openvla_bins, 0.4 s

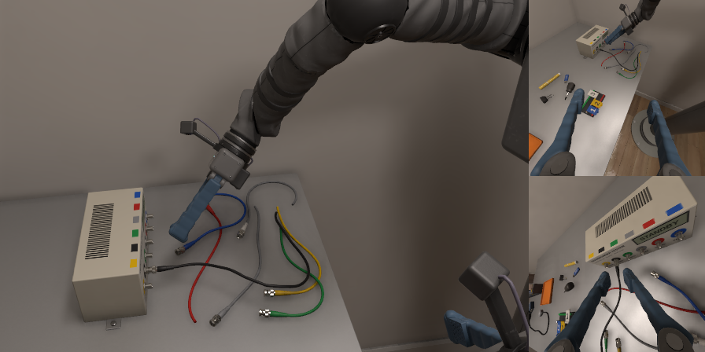R -147 94 962, -56 83 -1, -12 -7 99, 26. L 141 176 552, -37 12 92, 89 -23 39, 124. Camera 726, -1 -82 -57

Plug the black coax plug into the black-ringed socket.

146 97 115 166 124 133 140 128 128 128 128 128 128 255
